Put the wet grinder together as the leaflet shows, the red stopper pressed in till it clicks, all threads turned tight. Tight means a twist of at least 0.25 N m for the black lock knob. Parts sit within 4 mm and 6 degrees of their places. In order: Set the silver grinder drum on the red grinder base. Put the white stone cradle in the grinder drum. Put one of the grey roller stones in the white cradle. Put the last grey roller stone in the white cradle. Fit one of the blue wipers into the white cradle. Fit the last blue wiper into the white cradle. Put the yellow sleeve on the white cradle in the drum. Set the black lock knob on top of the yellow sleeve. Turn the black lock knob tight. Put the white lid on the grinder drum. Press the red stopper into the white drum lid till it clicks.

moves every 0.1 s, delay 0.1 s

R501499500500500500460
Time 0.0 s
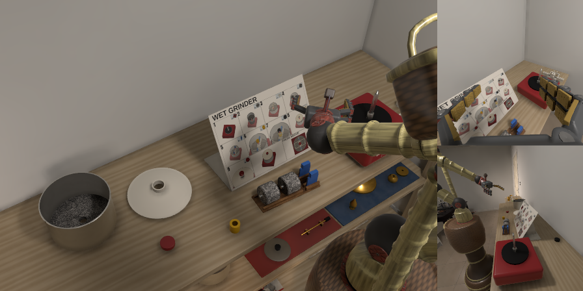C546 R579737515519538591598503479132e633662388

R499497501500500501460
R494496503499501502460
R487494506498502503500
R479492510497503504500
R471491513496503505500
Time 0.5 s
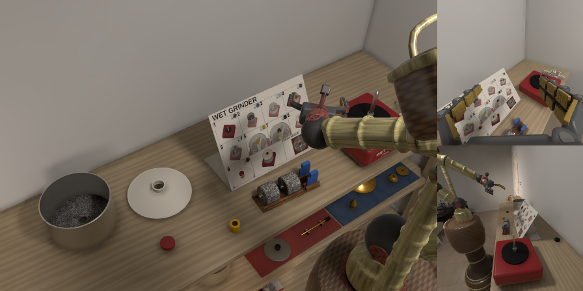C546 R575735516519540590597506477129e631661391

R462491515495504506460
R454491515494505507460
R448491515494506508460
R444495513493505508460
R442498510493505508460
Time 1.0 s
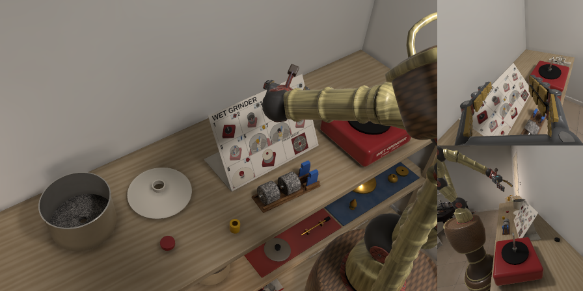C546 R551731524522552583593514466087e614656407

R441502506492505507460
R441505503492504507460
R441509500492503507464
R442512497492503507500
R443514493491502506500
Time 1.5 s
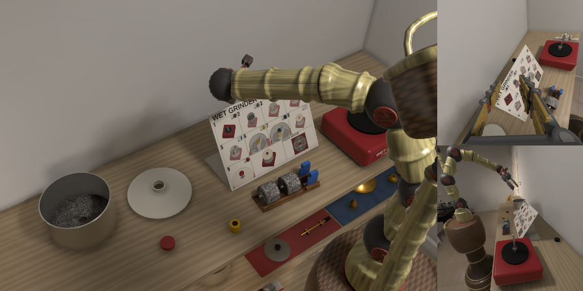C546 R518735527522567571587519455041e590657423

R443516491491502506500
R444517488491502506500
R445519486490501506500
R446520483490500505500
R448521481491501505500
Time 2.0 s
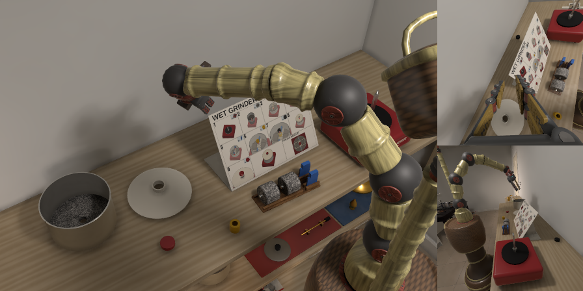C546 R486745520518580557583519447028e567665433

R449522478491500505500
R450523476490500505500
R451523474490499505500
R453524472490499504500
R455524470490499504500
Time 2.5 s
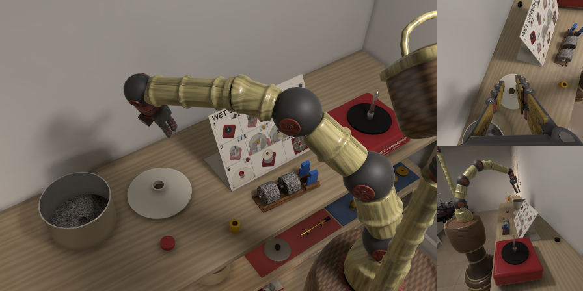C546 R458758507513590542581515444028e547677437

R456525468490499504500
R457525466490498505500
R459526464489498504500
R461525462489498504500
R463526461489498504500
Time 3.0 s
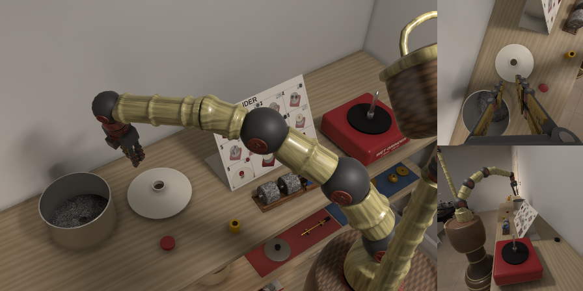C546 R433772489507597524582508443028e530692438

R466526461490497504500
R469527461490497503500
R474526465491498503500
R479525470492498502500
R485521478494498502500
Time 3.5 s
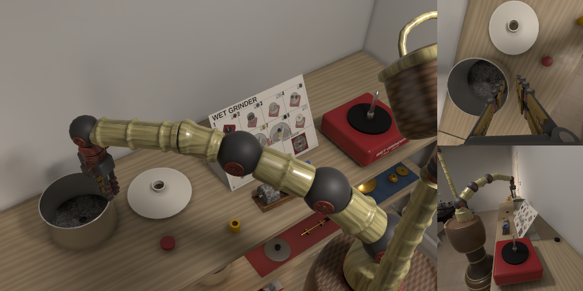C546 R414789467502600505584501446028e515711436

R490519483495498502500
R495514489
R499509495498500501500
R502506498
hold
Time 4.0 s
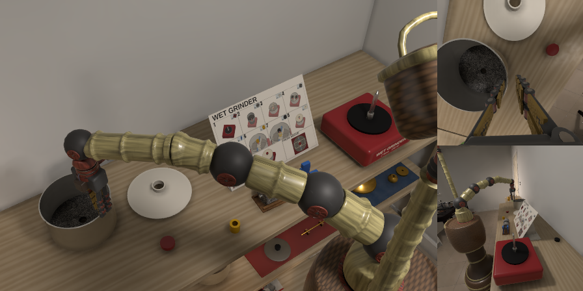C546 R410797462501600500585500447028e512717435

R503499500
R503498500
hold
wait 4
R504496500
R505496500
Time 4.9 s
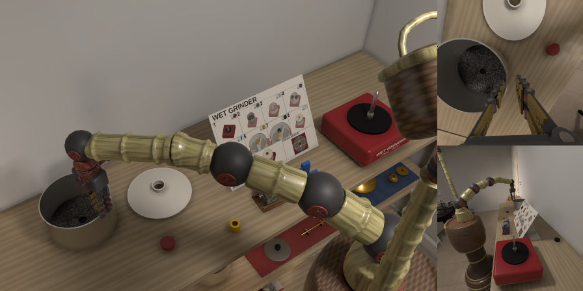C546 R410797462500600500585500447028e512717435

hold
hold
hold
R502501500
R501505501
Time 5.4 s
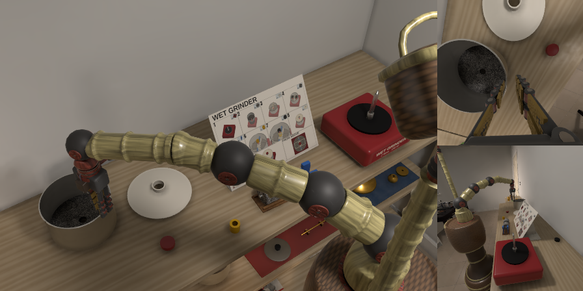C546 R410797462500600500585500447028e512716435

R499513503
R498520504
R499526503
R500529501
R502531500
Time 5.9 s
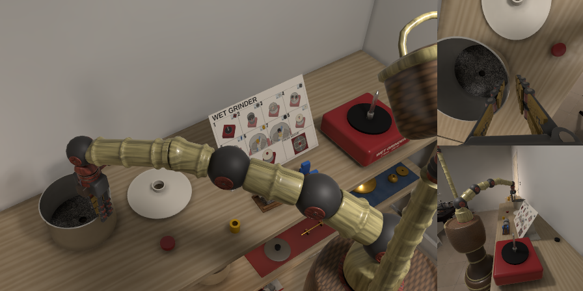C546 R409806464501600500585499447028e510722437

R503532499
R503527500
R503521500501500500472
R503514500
R503507499
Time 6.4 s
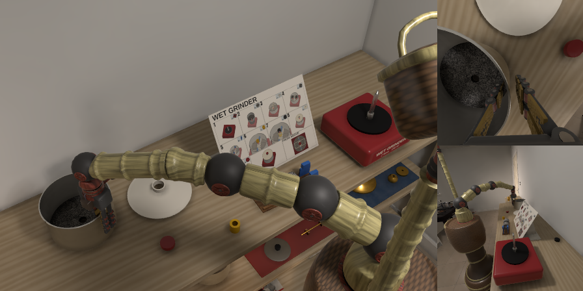C546 R409822464501600500585499447028e508729437

R502500500500500501500
hold
hold
hold
hold
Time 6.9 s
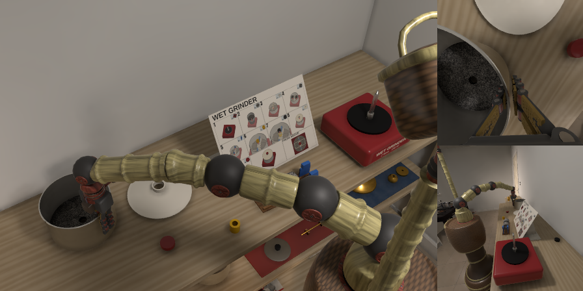C546 R408824464500600500585500447005e508730437

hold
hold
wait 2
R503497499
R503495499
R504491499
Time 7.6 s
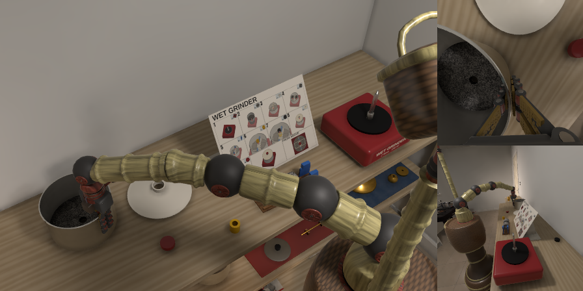C546 R408824464500600501585500447003e508730437

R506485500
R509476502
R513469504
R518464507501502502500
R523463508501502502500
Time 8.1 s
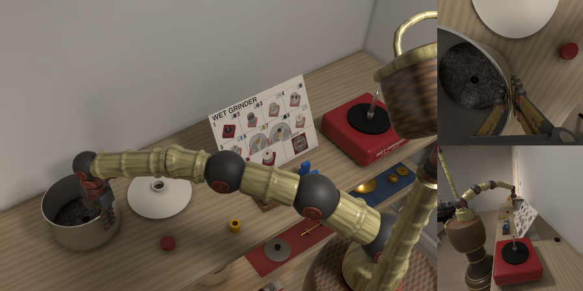C546 R411819464502600499585498447006e510724437

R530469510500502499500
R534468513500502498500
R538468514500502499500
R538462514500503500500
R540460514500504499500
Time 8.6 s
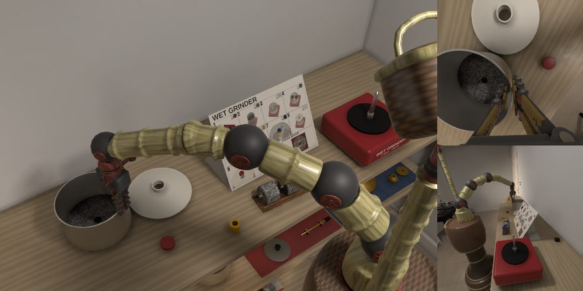C546 R425805470500600500584500445010e523702438

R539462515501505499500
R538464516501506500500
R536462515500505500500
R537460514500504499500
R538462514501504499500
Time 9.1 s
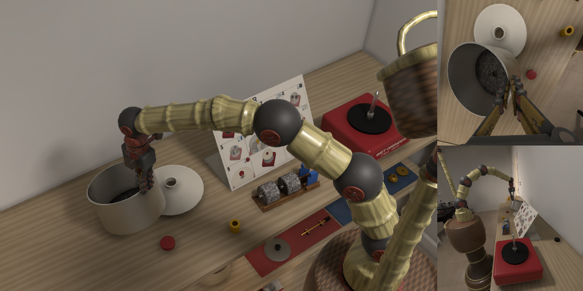C546 R445788478499600500580500441005e539685439

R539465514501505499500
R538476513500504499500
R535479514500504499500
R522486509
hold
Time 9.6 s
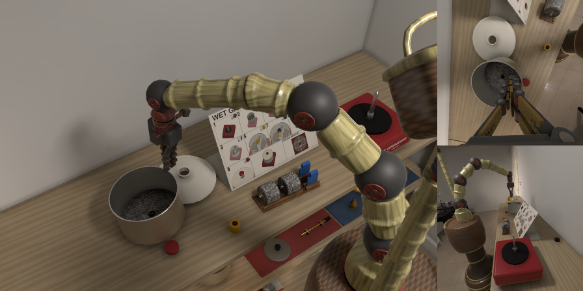C546 R466770486498600501575502434000e557671438

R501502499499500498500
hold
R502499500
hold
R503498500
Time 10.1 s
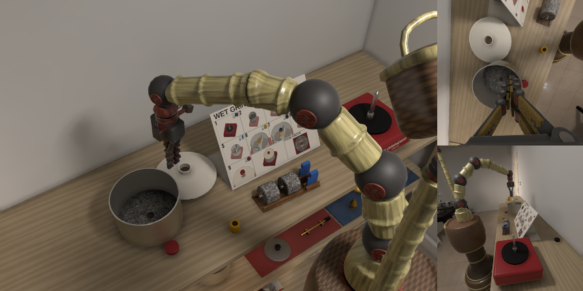C546 R466770486500600500575500434000e556672438

hold
R500500499
R500503494500499500500
R501508488500497499528
R501515480500495498500
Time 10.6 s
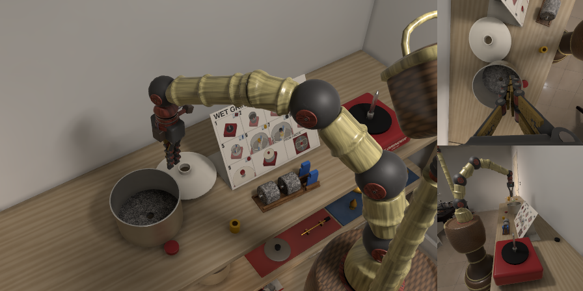C546 R466771485500600500576500435000e556672438

R499522475501494498500
R498530471501493498500
R499533470500493498500
R499531474500494498500
R500526481500496498500
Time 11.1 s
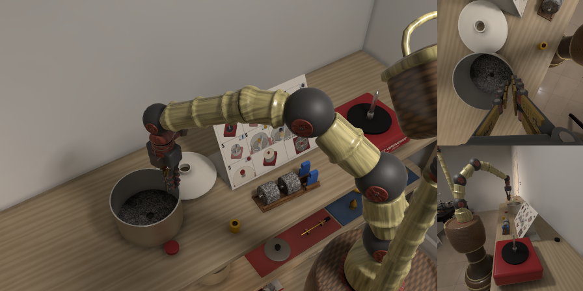C546 R465785471504600501582497443013e552674434

R501518490500497499500
R502511496
R502505499
hold
R501499500
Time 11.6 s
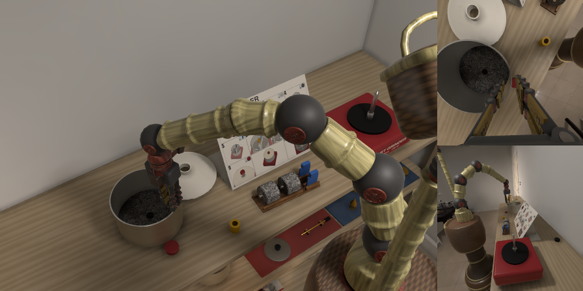C546 R464794466507600502585495447028e548677432

hold
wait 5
R501498500
hold
hold
R502502500500500501500
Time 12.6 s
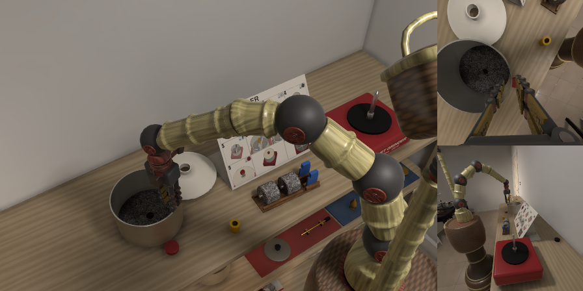C546 R464795466506600502585495447028e548678432

R503506499501500502500
R505514498502500502500
R505520498502500502500
R505527499
R503531500501500501500
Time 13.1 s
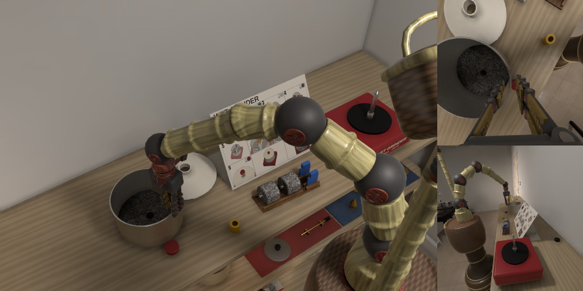C546 R465804465504600504585499447028e547679432

R503534501
R503533501
R503528502
R503522501500500501472
R502514501
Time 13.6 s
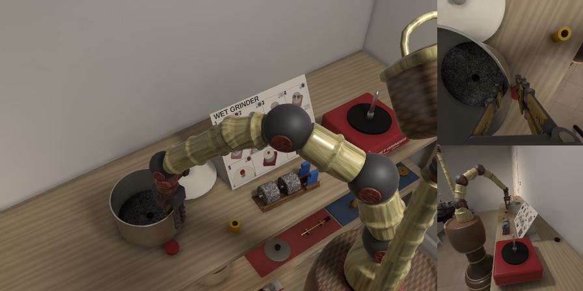C546 R465821466503600505585500447028e542686435

R502507500
R501501500
hold
hold
hold
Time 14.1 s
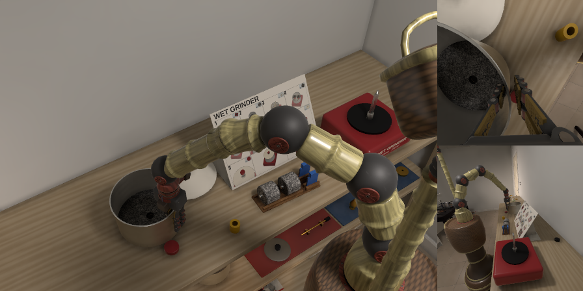C546 R466823466503600505585500447016e541687435

hold
hold
hold
hold
hold
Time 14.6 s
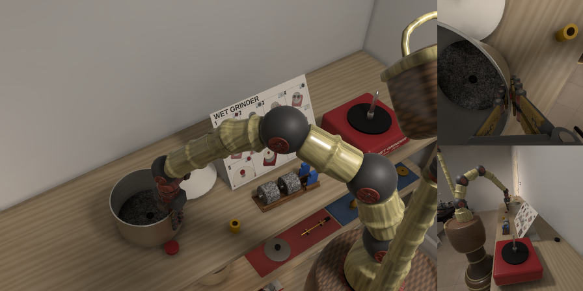C546 R466823466503600505585500448003e541687435

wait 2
R502497500
R502495500
R502492500
R502488500
R502482500499501501500
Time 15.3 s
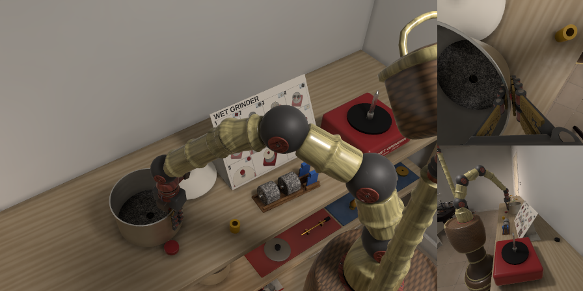C546 R466822466504600504586499448003e541687435

R501477501
R499473501500501505500
R498471502
R498465502503500508500
R499469501503500508500
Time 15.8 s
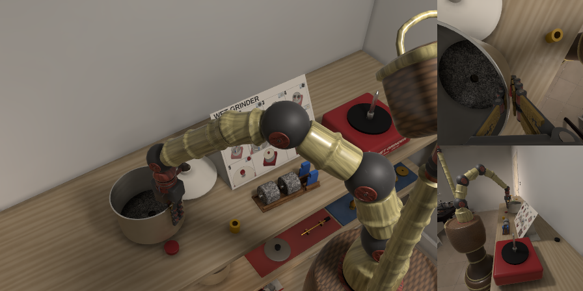C546 R466813466507600497585492447005e544684436

R499477501
R500486502
hold
hold
R500491501504500507500
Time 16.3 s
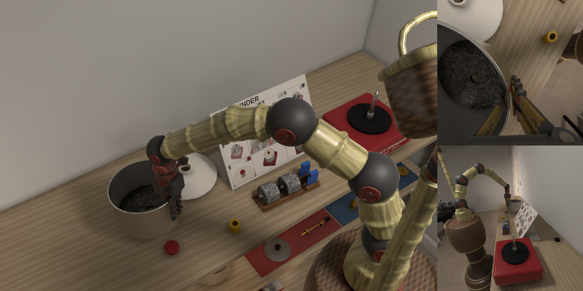C546 R466809466506600496585493447004e545682435

R501491500505500509500
R501491501506500510500
R501492501506500509500
R501492501
R500493500505500507500
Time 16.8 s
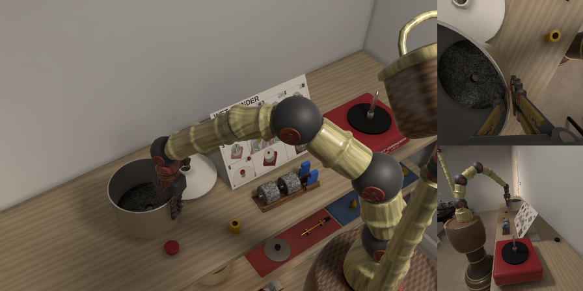C546 R466808466502600499585498447004e547680434

R500493501
hold
hold
hold
R500492501505500507500
hold
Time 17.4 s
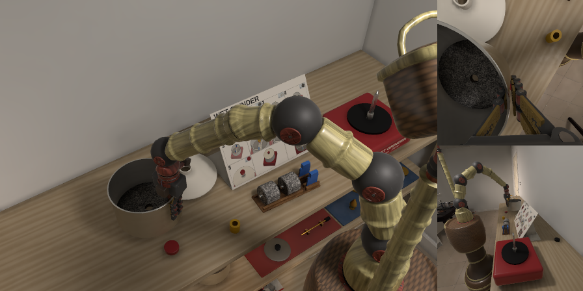C546 R466808466501600499585498447004e548680434

hold
hold
hold
hold
R502490502
R504488503
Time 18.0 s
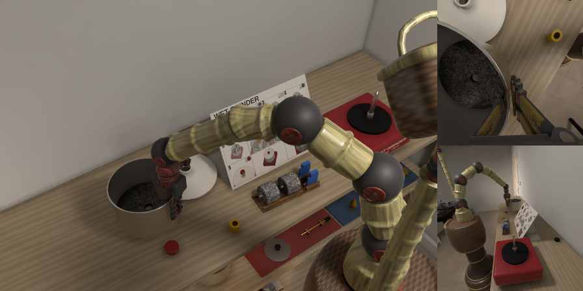C546 R466808466501600500585499447004e548680434

R507484504504501507500
R509480505504502507500
R512476506
R514473507505502506500
R516470508505502506500
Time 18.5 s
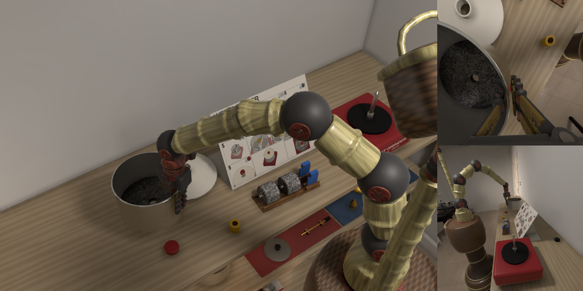C546 R470802468500600500584500446005e552676434

R518467510504503506500
R520463512504503506500
R523461513504504506500
R523459513505504506500
R523459512505503506500
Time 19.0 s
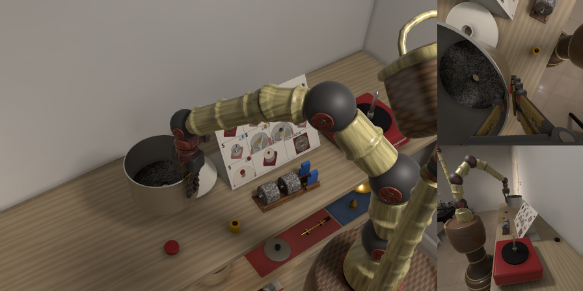C546 R480787473500600499581500441005e564669432

R523459512505503505500
R523459512505504505500
R523459513505504506500
R524459513505504506500
R525461514505504506500
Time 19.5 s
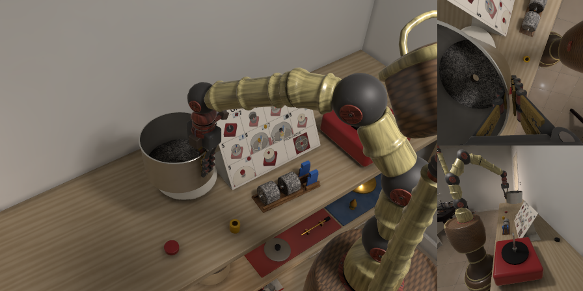C546 R492769479499600499576500436005e577661429

R526464514505505505500
R527467515505505505500
R528471515505505505500
R530475516505506505500
R533478517506507505500
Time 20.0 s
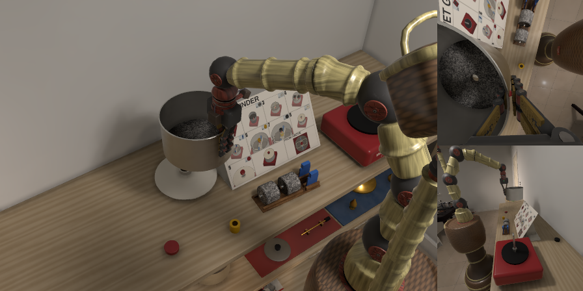C546 R506755486498600499570500429004e588657426

R535482518506507505500
R536485518506507505500
R537488519506508504500
R538491520506509504500
R538493520506509504500
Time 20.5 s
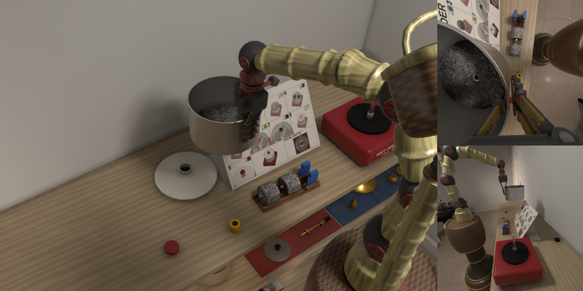C546 R525751496498600499559501420004e597655423

R538494520506509504500
R539494519506509503500
R539493519507509503500
R539493519507509503500
R538493519507510503500
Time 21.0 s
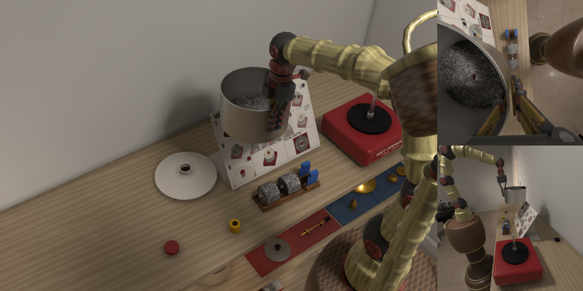C546 R545751506497600499545501411005e603654422

R538493520507510502500
R538493520507510502500
R538493519507510502500
R538493519508510502500
R538492518508509501500
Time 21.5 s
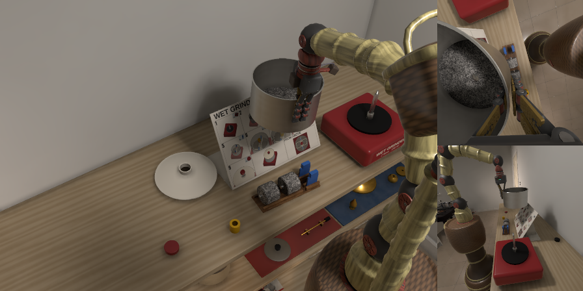C546 R565751516495600498527500404005e606654422

R538492518507509501500
R538493519507509501500
R538494519508510500500
R538493518508509500500
R537492518508509500500
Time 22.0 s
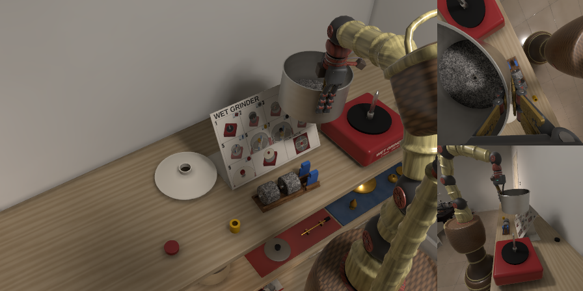C546 R586752527495600499510500401005e608654427

R537492518508509500500
R538493518508509499500
R538493519507508499500
R538494518507508499500
R537494519508508499500
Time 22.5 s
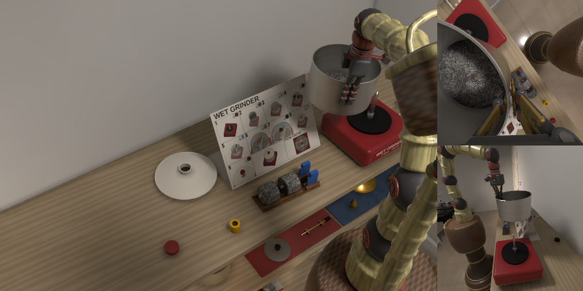C546 R606752537494600499494499400005e610656434

R537494518508507499500
R537493517508507498500
R537494517508507498500
R534495516508506498500
R531496515507505498500
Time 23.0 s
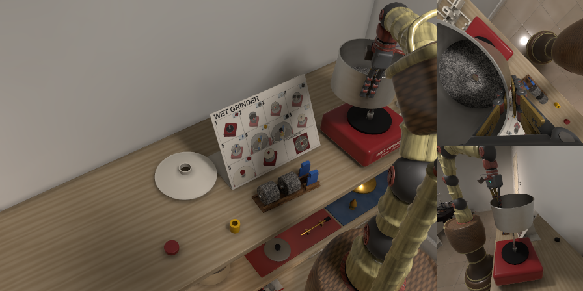C546 R628753547494600500480499402004e617659446

R527497513507504498500
R523498511508503498500
R518499508508503498500
R514499506
R510499504507501497500
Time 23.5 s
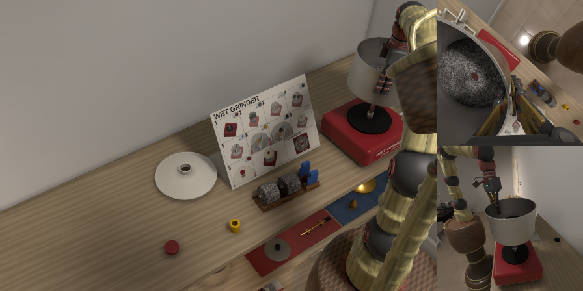C546 R639756553494600500474499403004e620661452

R507500503507501497500
R503499501
R501497499
R501495499
R501495499509500495500
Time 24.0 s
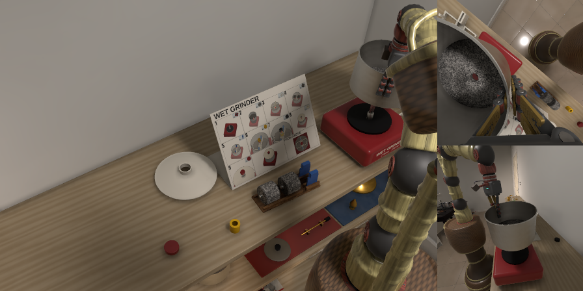C546 R641759554494600500473498404004e622663455

R500494499509500494500
hold
R500492499
R502493500508500497500
R502493500508500496500
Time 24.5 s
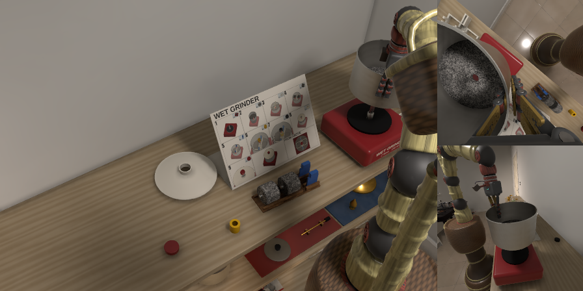C546 R641760554498600502473501404005e621662454

R500491499508500496500
R500491498
R500491498508500497500
hold
hold
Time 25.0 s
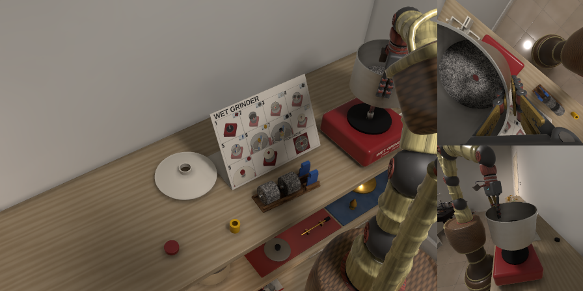C546 R641760554501600503473503404005e620662453

R500492500507500497500
hold
R500493499
R500493498
R499493497
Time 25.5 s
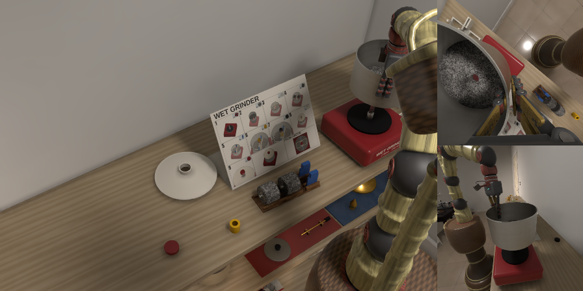C546 R641761554501600502473503404005e620662453

R497494496508500497500
R496497496
R495501496
R497506497
R499512498
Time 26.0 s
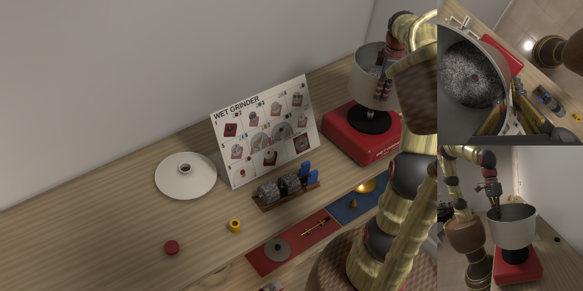C546 R639764553502600503474504404005e619662452

R500515499
R500517498
R500517499
R500517498
R501516499
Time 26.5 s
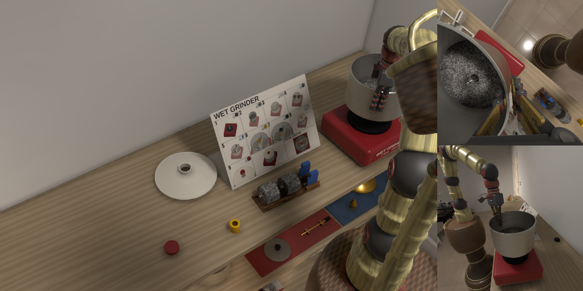C546 R639776553502600503473503404005e620664455

R501516498
R501513499
R500508499
R500503499
R500498499
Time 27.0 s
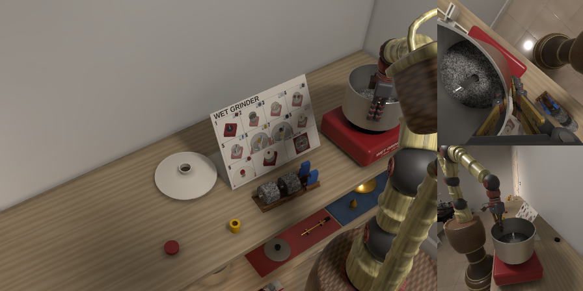C546 R639787553502600503473503404006e620667459

R501494499
hold
hold
hold
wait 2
R499492498
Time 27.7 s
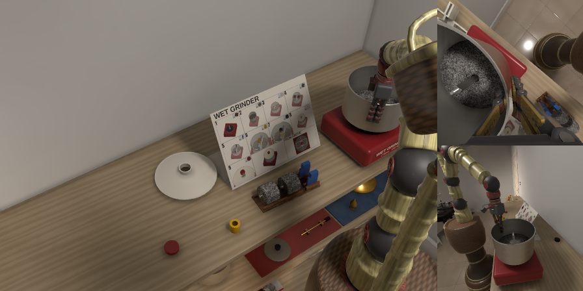C546 R639788553502600503473503404006e621668460

hold
hold
R501492499
hold
hold
R500492500508500498500
